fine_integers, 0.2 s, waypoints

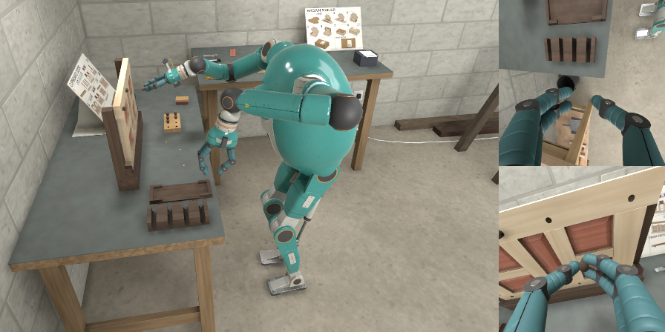R 599 -253 1027, 93 1 -36, -6 -98 -18, 4, tips 0 -11 145, 12 10 146, -12 10 147. L 396 397 1021, 28 0 -96, -96 3 -28, 27, tips 0 23 146, 12 -22 147, -12 -22 147. Base. Camera 481 1363 1703, -16 -80 -57, -98 19 1
59949,-25263,102653,-24952,2261,-17038,385,0,-1098,14518,1152,1010,14616,-1152,984,14665,39594,39736,102108,-20409,20955,-2836,2749,0,2269,14561,1152,-2191,14697,-1152,-2187,14686,0,0,0

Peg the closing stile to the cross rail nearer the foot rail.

61580,-23403,105543,-22839,2444,-19232,0,0,-335,14154,1152,342,14367,-1151,225,14380,39596,39753,102059,-20416,20958,-2828,2775,0,2343,14553,1151,-2203,14692,-1151,-2198,14681,14,-4,1
